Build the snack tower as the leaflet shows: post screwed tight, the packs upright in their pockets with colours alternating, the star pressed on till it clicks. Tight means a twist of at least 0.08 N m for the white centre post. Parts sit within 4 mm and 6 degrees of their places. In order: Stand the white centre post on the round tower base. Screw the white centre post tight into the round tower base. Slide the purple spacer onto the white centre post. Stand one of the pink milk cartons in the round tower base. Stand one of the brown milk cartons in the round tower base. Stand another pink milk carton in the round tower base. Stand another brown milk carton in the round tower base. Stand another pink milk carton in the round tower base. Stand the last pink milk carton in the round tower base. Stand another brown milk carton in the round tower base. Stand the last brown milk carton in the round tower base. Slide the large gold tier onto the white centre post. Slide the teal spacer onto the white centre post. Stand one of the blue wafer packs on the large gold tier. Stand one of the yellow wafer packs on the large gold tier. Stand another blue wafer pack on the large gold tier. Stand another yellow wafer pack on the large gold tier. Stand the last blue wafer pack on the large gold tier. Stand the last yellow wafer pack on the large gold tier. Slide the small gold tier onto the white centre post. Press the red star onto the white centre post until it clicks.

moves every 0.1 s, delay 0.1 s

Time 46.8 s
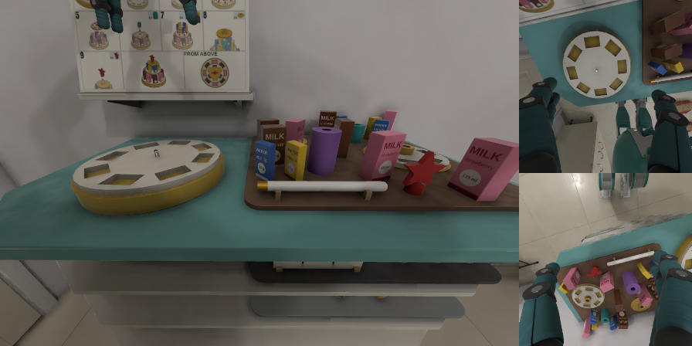C527 R545482281500600500403500523126t500425646i512574647m488574647e614445260 L459480335500600500597500477126t500575645i512426647m488426647e398446299 E513527

hold
R500496500 L500495499
R500486499501500500500e496499502 L500485499501500500500e502498502
R499477498502500500500e495493501 L500475498502500499500e504494500
R499474499e494487497 L499472499e505488498
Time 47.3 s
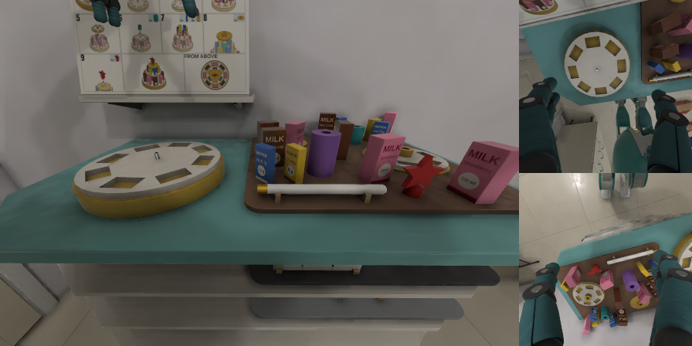C527 R545480280500600502403499523126t500425646i512574647m488574647e614447260 L459477335500600501597500477126t500575645i512426647m488426647e399448299 E513527

R500477499500500499500e494485494 L499476499e506485496
R500479500e495484491 L500480500e506482494
R501488501499500500500e496489489 L501490501499500501500e506485493
R501499502498500501500e497499492 L501502503498500501500e506494495
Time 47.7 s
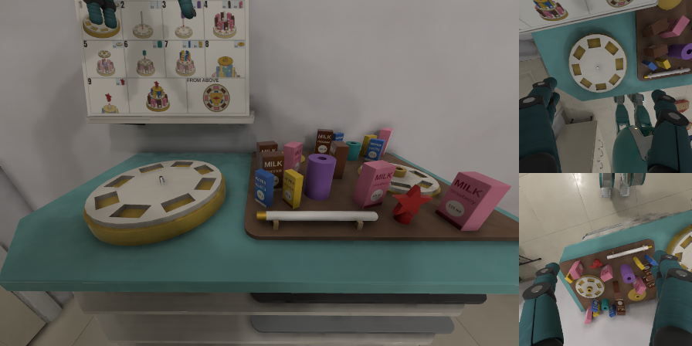C527 R545483278500600502403500523126t500425646i512574647m488574647e611453256 L458480333500600501597500477126t500575645i512426647m488426647e401454296 E513527

R501504502e498505498 L501507503e503501499
R500504502499500500500
hold
hold
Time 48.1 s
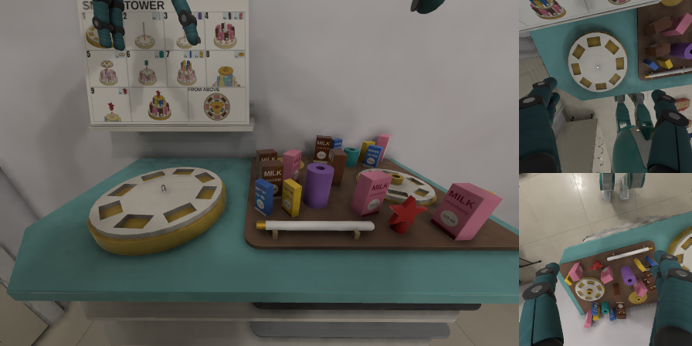C527 R545488279500600500403500523126t500425646i512574647m488574647e610458254 L458486334500600499597500477126t500575645i512426647m488426647e402457295 E513527

hold
E489498
E463493
E429487
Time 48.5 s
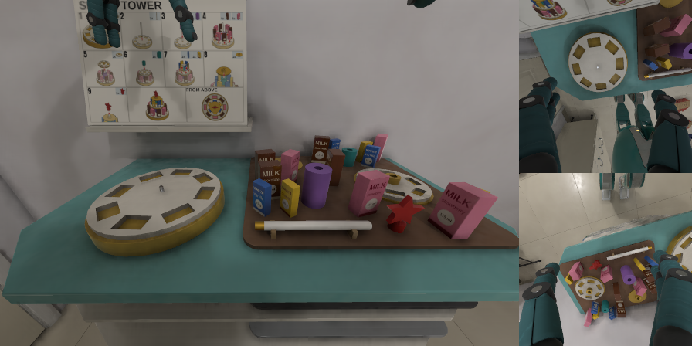C527 R543487280500600500402500521126t500425646i512574647m488574647e609457257 L456485332500600500598500479126t500575645i512426647m488426647e400457293 E512527

E398481
E379477
E374476
E386478
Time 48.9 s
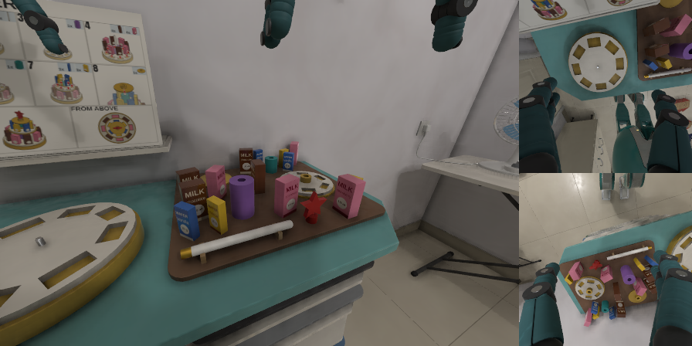C522 R517489293500600500402500478126t500425646i512574647m488574647e586459300 L416487304500600500598500522126t500575645i512426647m488426647e382459244 E487522

E412483
E447490
hold
hold
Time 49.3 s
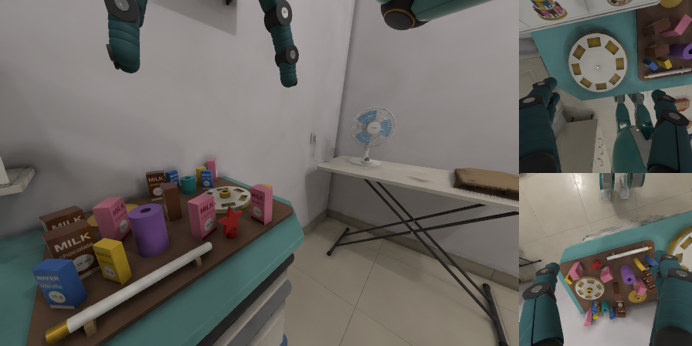C518 R492491294500600500417500444126t500425646i512574647m488574647e555461326 L394489268500600500583500555126t500575645i512426647m488426647e384460201 E466518

hold
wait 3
B500500501
B501502508
B502505519
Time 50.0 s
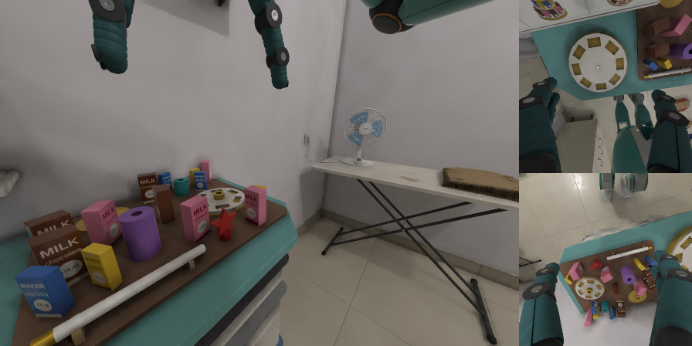C518 R491491294500600500418500443126t500425646i512574647m488574647e553461326 L393489266500600500582500557126t500575645i512426647m488426647e384460199 E465518

B503508533
B504510545
B506513555
B506515563
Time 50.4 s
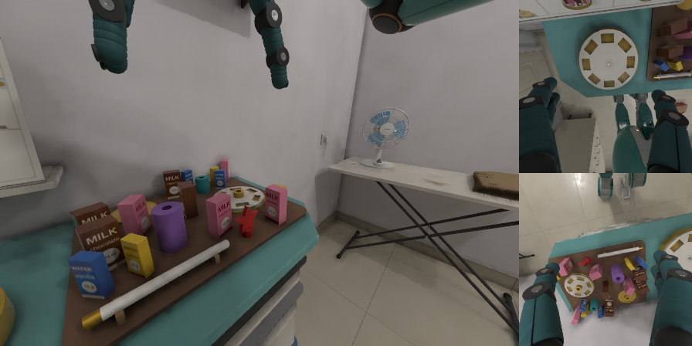C518 R491491294500600500418500443126t500425646i512574647m488574647e553461326 L393489266500600500582500557126t500575645i512426647m488426647e384460199 E465518

B506516569
B507517573
B507518575
B507518574
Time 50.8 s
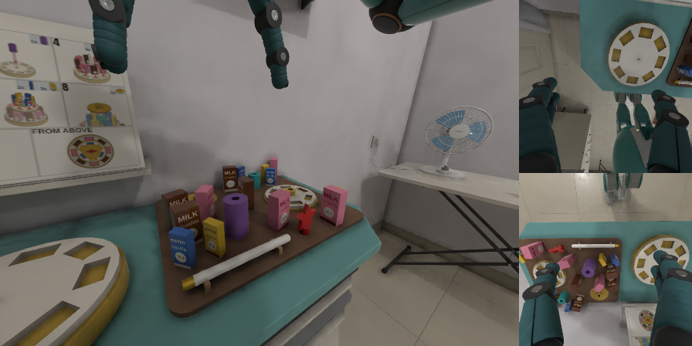C518 R491491294500600500418500443126t500425646i512574647m488574647e553461326 L393489266500600500582500557126t500575645i512426647m488426647e384460199 E465518

B506516569
B506515564
B505513556
R501500500 B505511546
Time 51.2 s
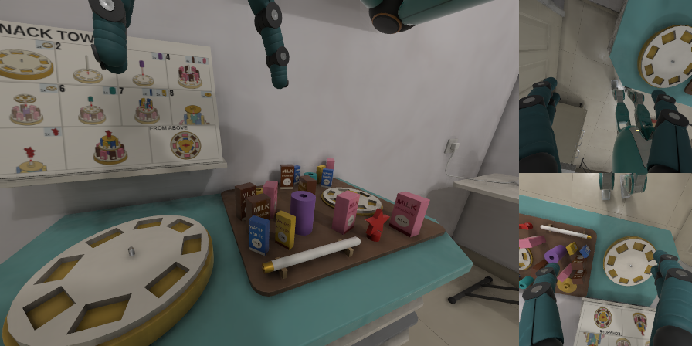C518 R491491294500600500418500443126t500425646i512574647m488574647e553461326 L393489266500600500582500557126t500575645i512426647m488426647e384460199 E465518

B504508535
B502505523
B501502510
hold
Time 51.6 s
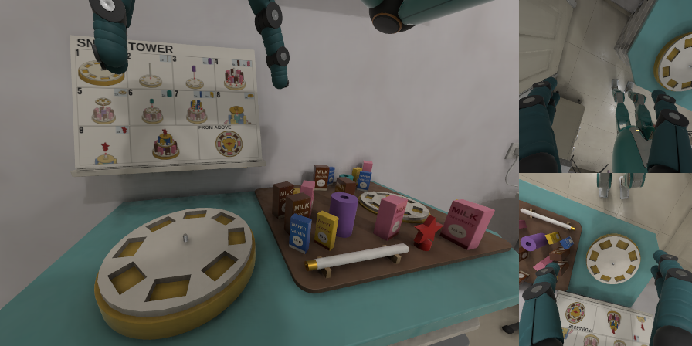C518 R491491294500600500418500443126t500425646i512574647m488574647e553461326 L393489266500600500582500557126t500575645i512426647m488426647e384460199 E465518

hold
hold
hold
hold
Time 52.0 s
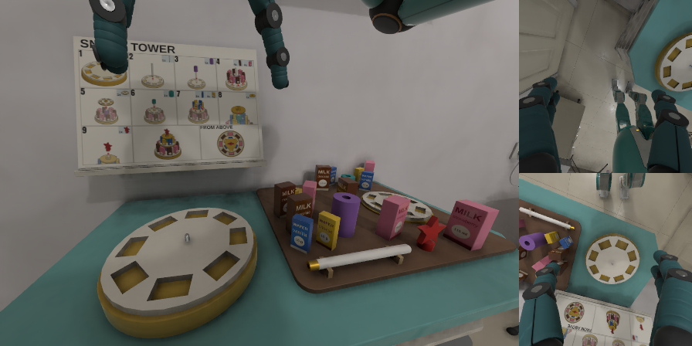C518 R491491294500600500418500443126t500425646i512574647m488574647e553461326 L393489266500600500582500557126t500575645i512426647m488426647e384460199 E465518

hold
hold
R512504504499493501500t500507500i500493500m500493500e522496500 L503500488e498492486
R526507508497485503500t500512500i500488500m500488500e546492499 L507500475e497484470
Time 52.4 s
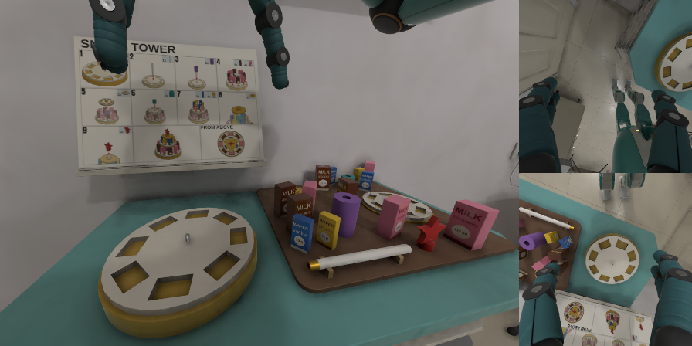C518 R492491294499600500419499442126t500425646i512573647m488573647e553461326 L393489266500600500582500557126t500575645i512426647m488426647e384460199 E465518

R539510512496479505500t500511500i500489500m500489500e564496495 L511498463e498478457
R547513514495475506500t500509499i500490499m500490499e571507490 L514500455e500481451
R549514515495473507500t500507500i500489500m500489500e574509482 L514500452e502488449
R549515516496472507500t500506500i500489500m500489500 L514500451
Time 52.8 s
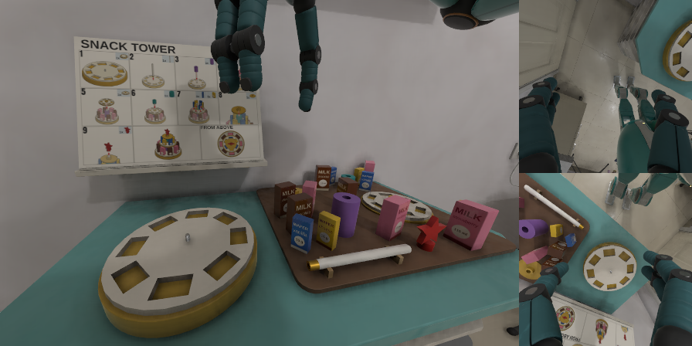C518 R509496299492599492443489419101t500440646i512558647m488558647e578460324 L398489249499600500582500557126t500575645i512426647m488426647e383453181 E465518

R548513515497473508500t500506500i500488500m500488500 L513500452
R547513515498473508500t500506500i500489500m500489500 L513500454
R546513514498474508500t500507500i500489500m500489500 L511500463
R544513514498475509500t500508500i500488500m500488500 L507499473
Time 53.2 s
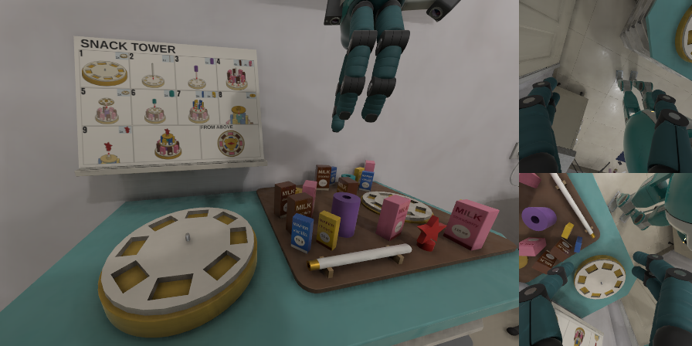C518 R530502306485597483481480404080t500447646i512544647m488544647e609457308 L404489228500600500582500557126t500575645i512426647m488426647e387449160 E465518

R543516514499477509500t500509500i500488500m500488500 L504500483
R542521514500479509500t500509500i500488500m500488500e512466459
R537528512500484507500t500509500i500488500m500488500
R528534510t500511500i500489500m500489500
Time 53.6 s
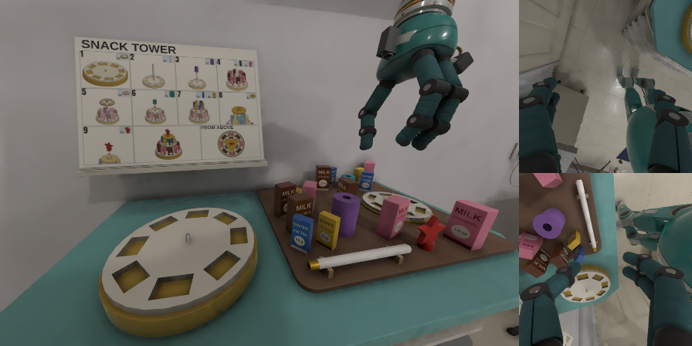C518 R548510312479595476516479404056t500458646i512530647m488530647e621439286 L405489222500600500582500557126t500575645i512426647m488426647e390448151 E465518

R518539505t500512500i500494500m500494500
R509540502t500512500i500496500m500496500
R503541500t500509500i500499500m500499500
R501542500t500507498i500493498m500493498
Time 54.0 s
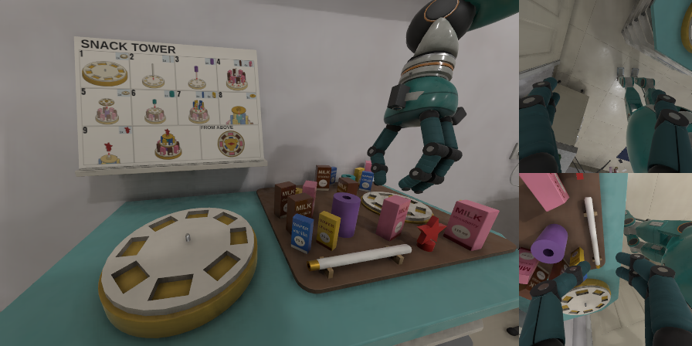C518 R555528314478594475519479404033t500471646i512522647m488522647e621440286 L405489222500600500582500557126t500575645i512426647m488426647e390448152 E465518

R500539500t500504500i500499500m500499500 L500500500
R500533500t500506498i500496499m500496499
R500521500t500511497i500494498m500494498
R500508500t500501500i500502500m500502500
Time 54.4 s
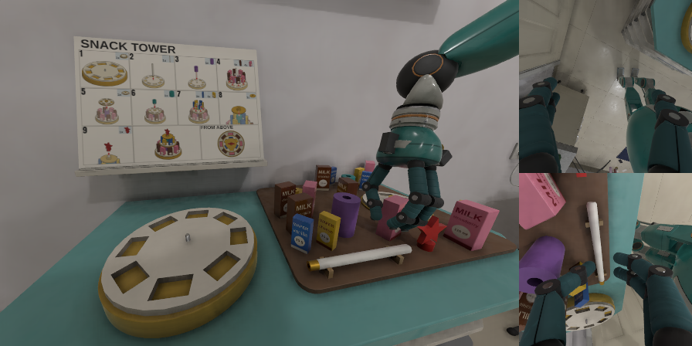C518 R555543314478594474519478404022t500479645i512518646m488518646e620447293 L405489222500600500582500557126t500575645i512426647m488426647e390448151 E465518

Rm500504501
Rt500495502
L500500500
R499505501
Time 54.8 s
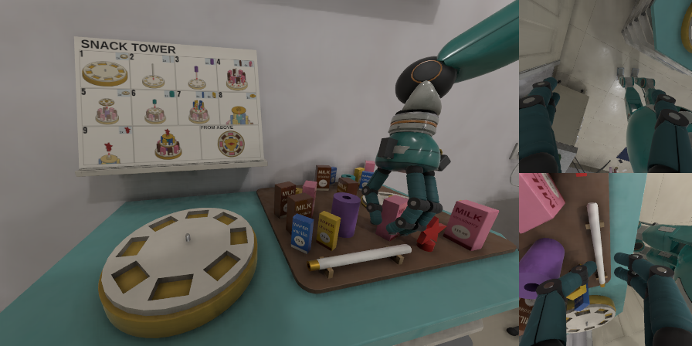C518 R555544314478594475519479404024t500479645i512520646m488520646e620449294 L405489222500600500582500557126t500575645i512426647m488426647e390448151 E465518

R497513501
R497519501
R499521501
R500520500
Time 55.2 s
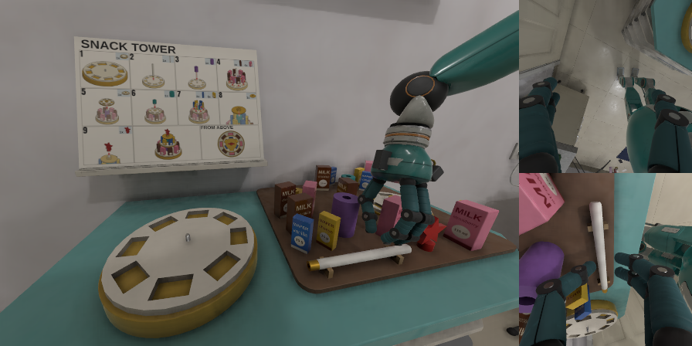C518 R554550314478594475519479404025t500478645i512520646m488520646e620452296 L405489222500600500582500557126t500575645i512426647m488426647e390448151 E465518

R500520500
R500518500
R500515500t500501500
R500509500t500505500i500496500m500495500
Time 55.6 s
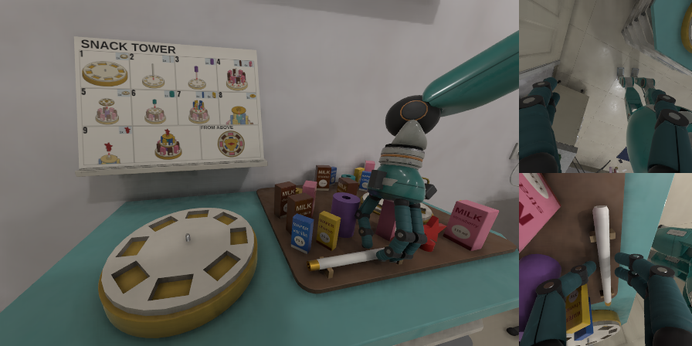C518 R554559314478594475519479404025t500478645i512520646m488520646e619458299 L405489222500600500582500557126t500575645i512426647m488426647e390448151 E465518

hold
Rt500505500m500495500
R501500500t500505500i500496500m500495500
Rt500505500i500496500m500495500
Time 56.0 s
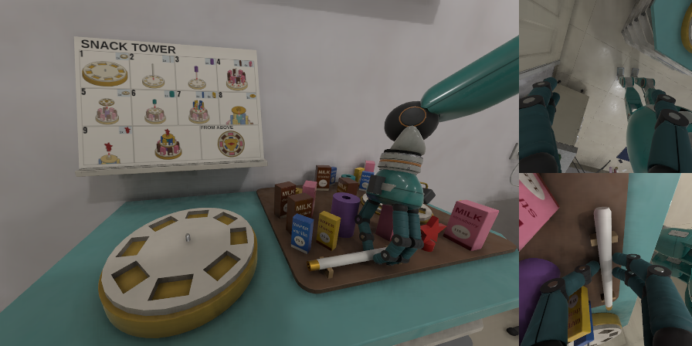C518 R554560314478594475519479404016t500484645i512517646m488516647e619460300 L405489222500600500582500557126t500575645i512426647m488426647e390448151 E465518

R500500500t500502500i500496500m500501500
Ri500501500m500498499
Rt500507497i500496498m500493497
Rt500513494i500491497m500488496
Rt500516493i500488496m500486495
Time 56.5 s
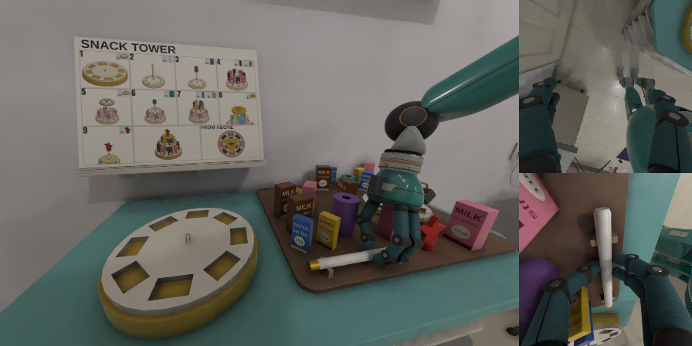C518 R554560314478594475519479404013t500486646i512515646m488515647e619460300 L405489222500600500582500557126t500575645i512426647m488426647e390448151 E465518

R500492500
R500480500t500515493i500490496
R496470502501500500500
R490464504501499500500
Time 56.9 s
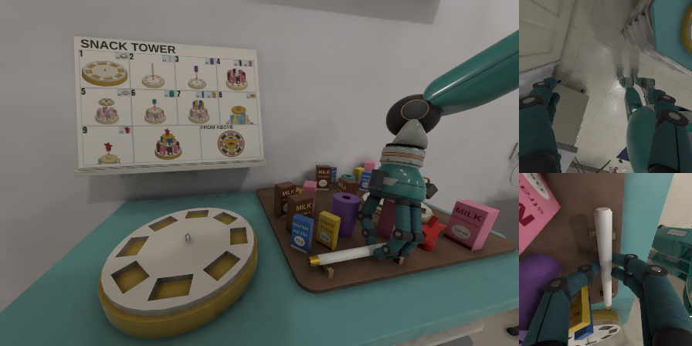C518 R554556314478594475519479404010t500487645i512514646m488514646e619457298 L405489222500600500582500557126t500575645i512426647m488426647e390448151 E465518

R479466509505497499500
R465474514511494499500
R455480516514491499500
R451482514515491498500
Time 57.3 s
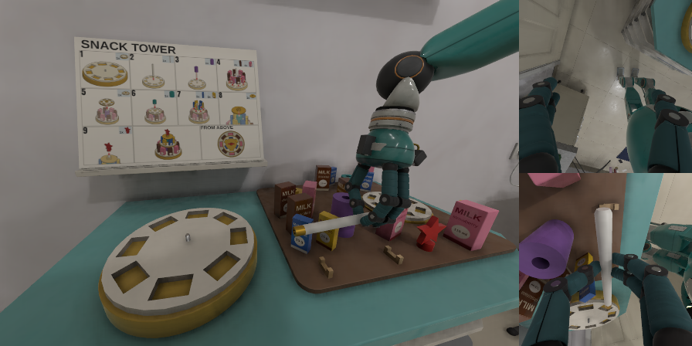C518 R545542318481597483523488404010t500487645i512514646m488514646e618455299 L405489222500600500582500557126t500575645i512426647m488426647e390448151 E465518

R450483509516491497500
R449484505516490496500
R449485501516490495500
R448485499517490495500
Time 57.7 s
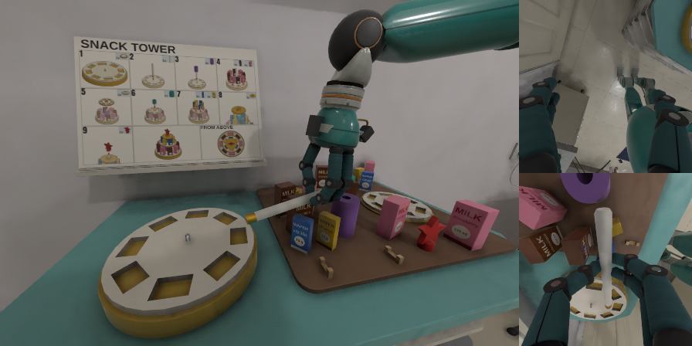C518 R523535323486599503538508408010t500487645i512514646m488514646e606470313 L405489222500600500582500557126t500575645i512426647m488426647e390448151 E465518

R449485498517490494500
R452485496517489493500
R458487495519488490500e432499515
R466490494522486487500e435483509
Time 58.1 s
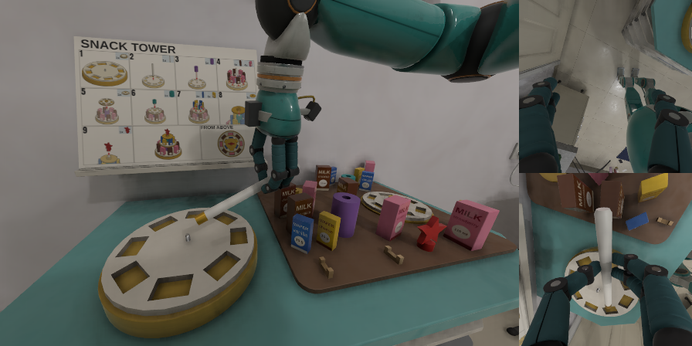C518 R502528323493596527553526419010t500487645i512514646m488514647e578478325 L405489222500600499582500557126t500575645i512426647m488426647e390448151 E465518

R472491494524485485500e436471503
R474492494523486484500e434465496
R473491494522488482500e431463488
R473491493522489480500e429462478
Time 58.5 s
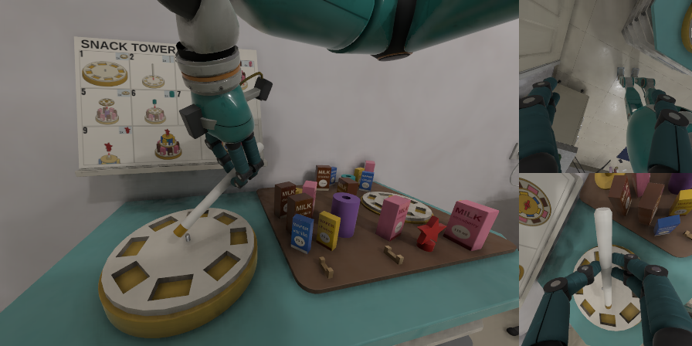C518 R488524321504582558575536444010t500487645i512514646m488514647e549468327 L405489222500600499582500557126t500575645i512426647m488426647e390448152 E465518

R474491493521490479500e430464469
R474491493521491478500e432467460
R475493494520493477500e435474452
R474491494520494476500e440480445
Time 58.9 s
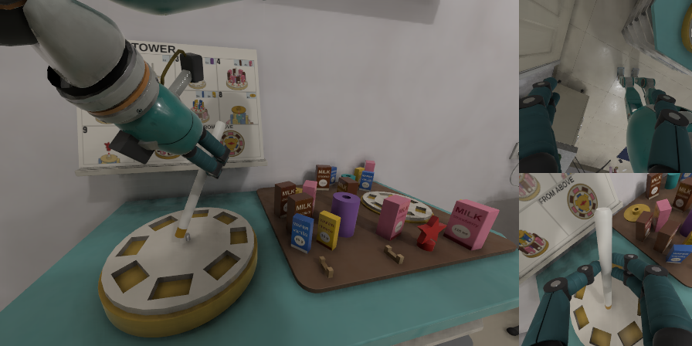C518 R477519319515555582592523467010t500487645i512514646m488514646e518452314 L405489222500600499582500557126t500575645i512426647m488426647e390448152 E465518

R477495495516496480500e452490449
R482500496510498487500e467497461
R489502497505499493500e481499475
R495502499e491498486
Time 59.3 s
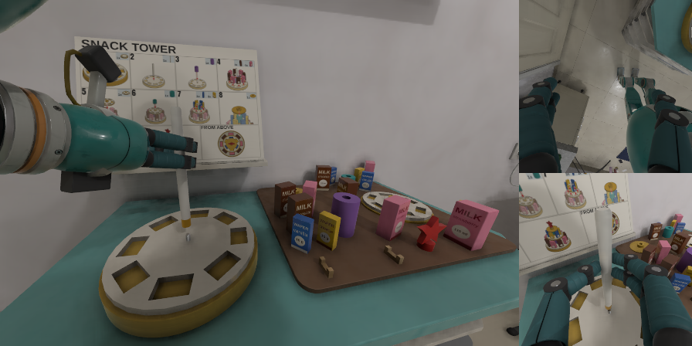C518 R467516317522527594597502476010t500487645i512514646m488514646e497447293 L405489222500600500582500557126t500575645i512426647m488426647e390448152 E465518

R499500500e498496494
hold
hold
hold
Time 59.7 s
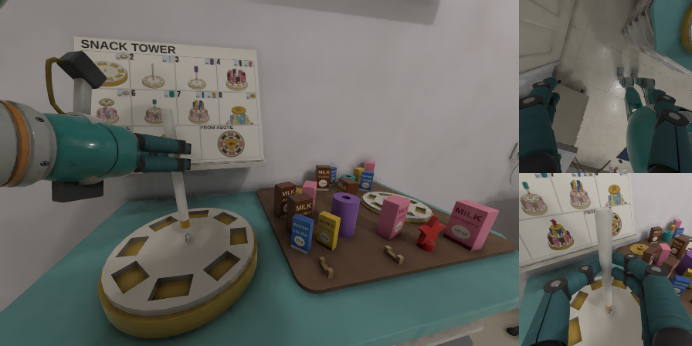C518 R466517317523526594597500476010t500487645i512514646m488514646e494446289 L405489222500600500582500557126t500575645i512426647m488426647e390448151 E465518

hold
R500501500
R501503499499500500500
R501505499e498500497
R501506499499500499500e497499495
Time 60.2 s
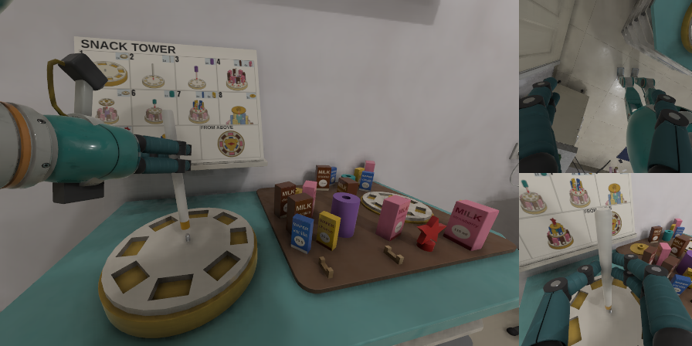C518 R466518316523526594597500477010t500487645i512514646m488514646e495447289 L405489222500600500582500557126t500575645i512426647m488426647e390448151 E465518

R501505499e497500495
R501505500e497500495
R500505500e497500495
R500506500e497502497
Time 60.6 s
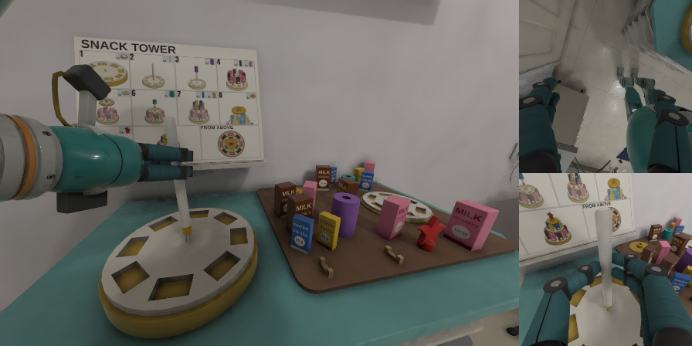C518 R467520316523527594597499477010t500487645i512514646m488514646e493446287 L405489222500600500582500557126t500575645i512426647m488426647e390448151 E465518

R500505500
R500504500
R500504500
R500505500
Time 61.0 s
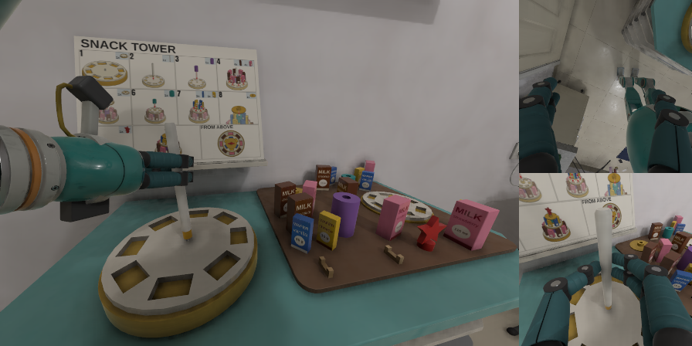C518 R467522316523527594597499477010t500487645i512514646m488514646e492447286 L405489222500600500582500557126t500575645i512426647m488426647e390448151 E465518

R500504500
hold
R500500500
Rt500514494i500489495
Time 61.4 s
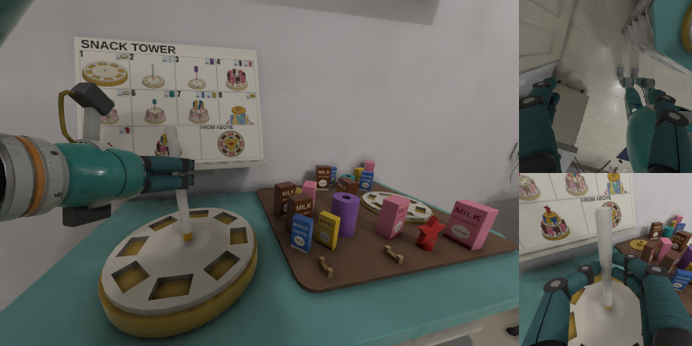C518 R467523316523526594597499476010t500487645i512514646m488514646e492449286 L405489222500600500582500557126t500575645i512426647m488426647e390448152 E465518

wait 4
Rt500509497i500493498m500492498
Rt500501500i500499500m500499500
Rt500499500i500501500m500501500
Rt500498500i500502500m500502500
Rt500497499i500503499m500503499
Rt500493500i500506500m500506500
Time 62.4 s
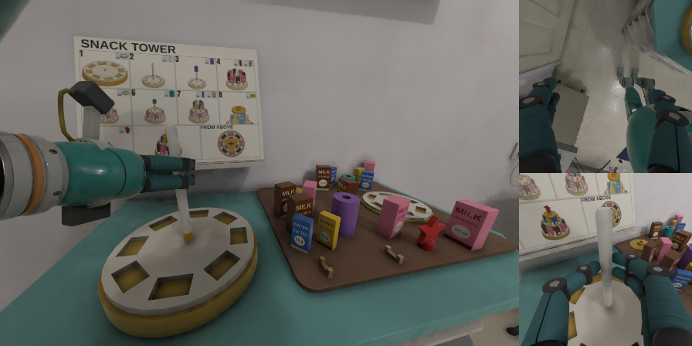C518 R467523316523527594597499477015t500484645i512516646m488516647e492448286 L405489222500600500582500557126t500575645i512426647m488426647e390448151 E465518

Rt500491500i500508500m500507500
Ri500505501
hold
Ri500501500
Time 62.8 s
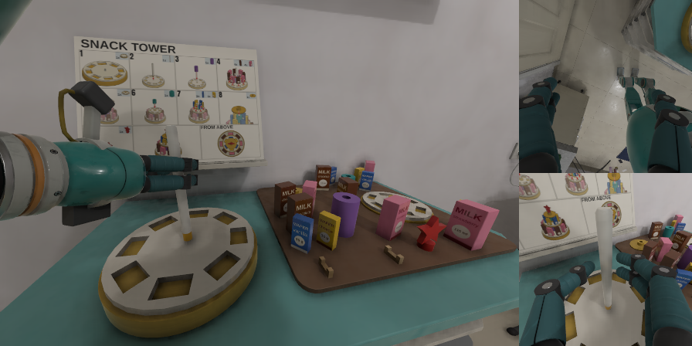C518 R467523316523527594597499477031t500475645i512523647m488523647e492448286 L405488222500600500582500557126t500575645i512426647m488426647e390448151 E465518

R499496498
R497487491e499487490
R497476488499500501500t500499500i500502500m500501500e501474484
R499466494496501503500e511465492
R501464501491502506500m500501500
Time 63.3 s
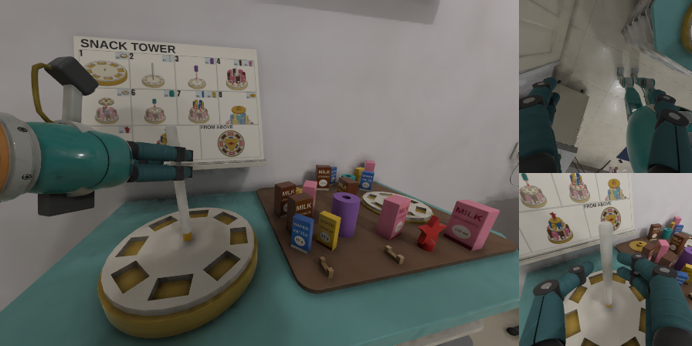C518 R466517313522527594597500477032t500475645i512524646m488524647e492442282 L405488222500600500582500557126t500575645i512426647m488426647e390448151 E465518

R501473505482504512500
R501484505475505516500
R501488505473507517500
R501488505473508516500
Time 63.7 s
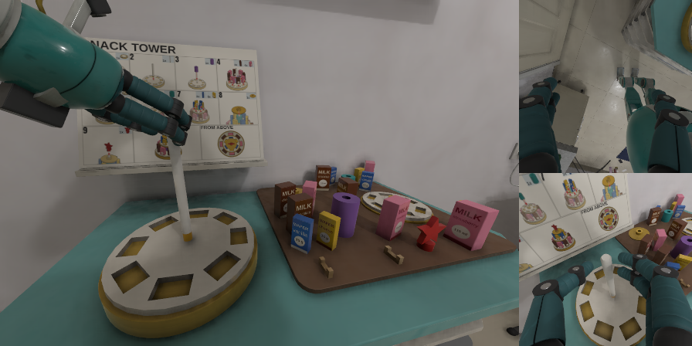C518 R466506314520553582595509471033t500474645i512525646m488525647e506428291 L405489222500600500582500557126t500575645i512426647m488426647e390448151 E465518

R501488506472509516500e546494531
R502489507472510515500e544499528
R502489507472511513500e540506526
R501489507471511512500e535512524
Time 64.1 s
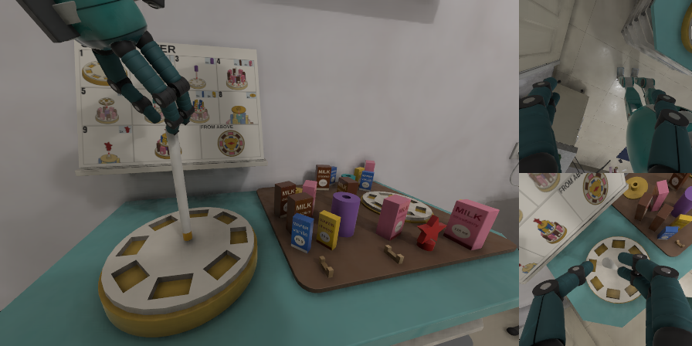C518 R466501315512586550587515453034t500474645i512525646m488525647e526425305 L405488222500600500582500557126t500575645i512426647m488426647e390448152 E465518

R501490507471511511500e530515521
R502494507474511508500
R502499506482508505500
R501502504490504503500
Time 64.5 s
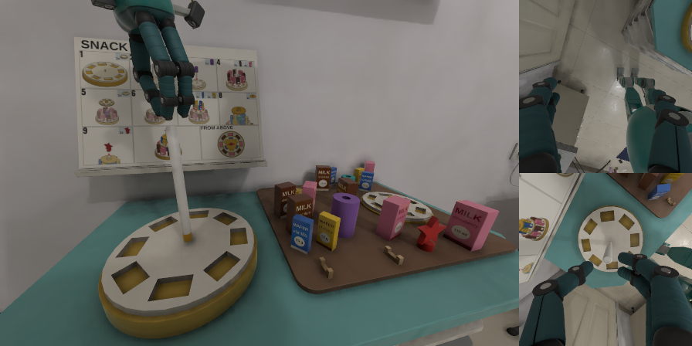C518 R467498317502600509576504435034t500474645i512525646m488525647e540431314 L405489222500600500582500557126t500575645i512426647m488426647e390448151 E465518

R500502502
hold
hold
hold
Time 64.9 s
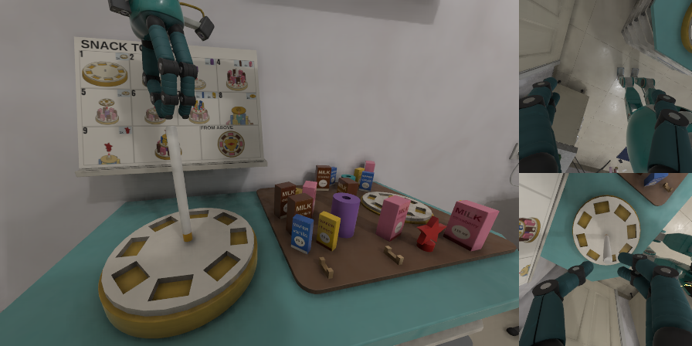C518 R467499318500600500573500432034t500474645i512525646m488525647e542434316 L405489222500600500582500557126t500575645i512426647m488426647e390448151 E465518

R500510498m500499500
R500519496t500504499i500497499m500496499
R500520497t500503500i500497500m500496500 L500500500
R500516499t500504500i500496500m500495500
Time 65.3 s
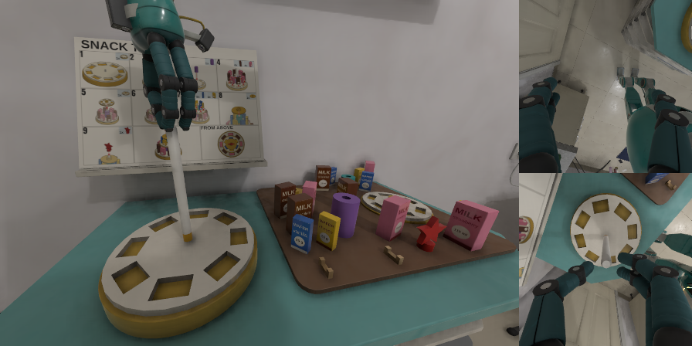C518 R467504317500600500573500432030t500476645i512524646m488523646e541435317 L405489222500600500582500557126t500575645i512426647m488426647e390448151 E465518

R500509500t500503501i500497501
R500503500i500496501
Rt500505499i500496499m500495499
Rt500503500i500497500m500497500
